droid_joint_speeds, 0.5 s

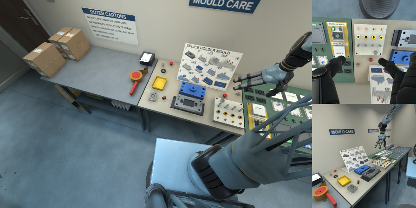R joints 51 13 19 116 -5 51 -109, 502 -302 237, 0 0 -100, 18 98 0, 96, tips 0 -66 176, 30 124 157, 0 53 178, -30 124 157. Torso joints 504. Base. Camera 7 213 788, 51 7 -86, 14 -99 0

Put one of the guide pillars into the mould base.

[-0.10, 0.05, -0.03, 0.08, -0.02, -0.11, 0.31, 0.61, 0.000, 0.024, 0.002, 0.000, 0.000, 0.000, 0.000, -0.034, -0.035, 0.000, 0.000, 0.000, 0.000, 0.000, 0.000, 0.000]
